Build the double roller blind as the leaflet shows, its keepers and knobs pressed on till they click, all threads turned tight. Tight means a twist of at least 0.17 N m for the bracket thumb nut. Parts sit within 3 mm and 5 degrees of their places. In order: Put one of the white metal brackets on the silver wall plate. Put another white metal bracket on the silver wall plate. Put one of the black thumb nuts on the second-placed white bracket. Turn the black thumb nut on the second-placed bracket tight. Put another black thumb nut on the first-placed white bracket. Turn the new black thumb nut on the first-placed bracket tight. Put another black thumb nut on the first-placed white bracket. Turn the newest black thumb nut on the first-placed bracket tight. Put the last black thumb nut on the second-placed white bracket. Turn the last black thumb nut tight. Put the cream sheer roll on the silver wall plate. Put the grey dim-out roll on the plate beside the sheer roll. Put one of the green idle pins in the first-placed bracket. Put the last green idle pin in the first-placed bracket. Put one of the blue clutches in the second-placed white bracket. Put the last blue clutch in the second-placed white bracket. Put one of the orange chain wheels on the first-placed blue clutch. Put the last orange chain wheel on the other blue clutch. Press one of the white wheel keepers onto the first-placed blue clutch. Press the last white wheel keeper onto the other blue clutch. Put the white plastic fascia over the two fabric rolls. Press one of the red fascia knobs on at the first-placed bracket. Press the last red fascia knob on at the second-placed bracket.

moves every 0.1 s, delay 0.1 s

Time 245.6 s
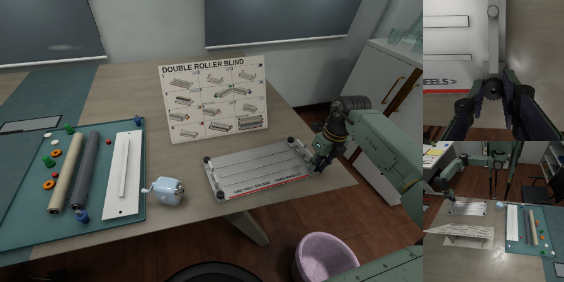C545 R594636363500600500599500517021e591573272 E502545

R500500500500558500500
R500500500500553500510
R500500500500512500507
R500500500500467500500
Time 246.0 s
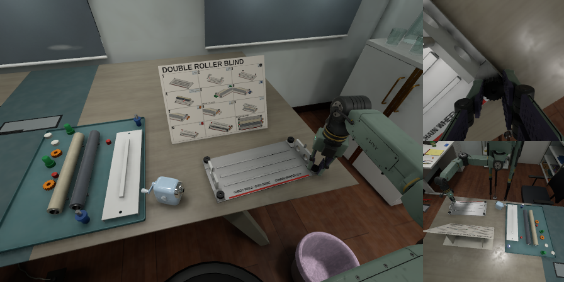C545 R594636363500600500585500447023e591572272 E502545

R500500500500444500500
R500501500500440500500
R500500500500439500500e501506500
R500500500500444500500
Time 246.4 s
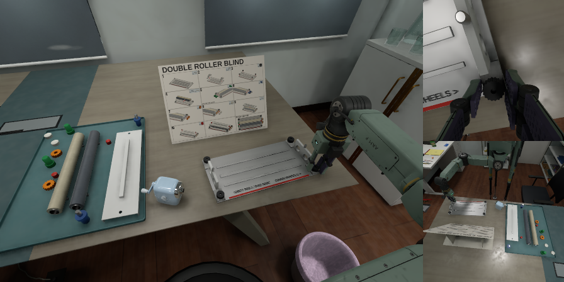C545 R594637363500600500597500523028e591573272 E502545

R500500500500464500500
hold
hold
R500500500500500500500
